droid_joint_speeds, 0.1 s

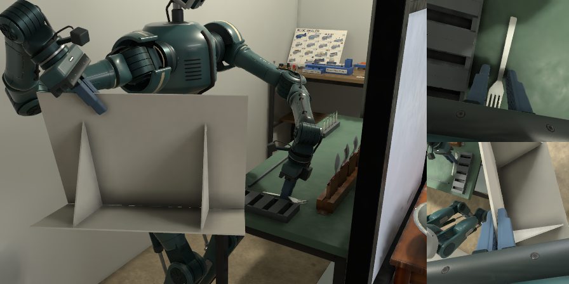R joints 118 108 -76 87 -64 115 -30, 259 -557 392, 37 46 -81, 47 -84 -26, 3. L joints 69 0 -92 58 86 -85 -122, 446 -35 21, -26 1 -97, 0 100 1, 25. Torso joints 410. Base. Camera 915 -1136 623, -52 78 -34, 84 55 -1

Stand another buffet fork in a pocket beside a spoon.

[0.00, 0.00, 0.00, 0.00, 0.00, 0.00, 0.00, 1.00, -0.02, 0.01, -0.01, 0.01, -0.01, 0.01, 0.00, 0.77, 0.000, 0.000, 0.000, 0.00]
